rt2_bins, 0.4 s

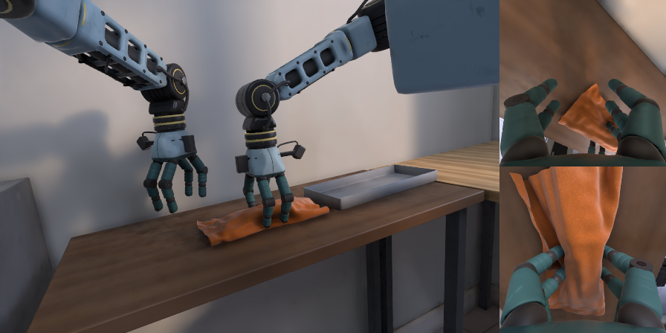R 431 39 20, 0 0 -100, -99 16 0, 45, tips 19 -32 131, 19 29 130, -19 30 131, -19 -30 131. L 533 177 67, 2 0 -100, 51 -86 1, 71, tips 19 44 131, 19 -44 131, -19 -44 132, -19 44 131. Base. Camera -17 326 216, 85 -49 -18, -51 -85 -11

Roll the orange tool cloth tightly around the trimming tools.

0 132 127 128 128 128 128 125 128 126 128 128 131 129 128 131 128 128 125 128 128 128 128 128 128 128 92 128 128 128 128 128 128 128 128 128 128 128 128 128 128 128
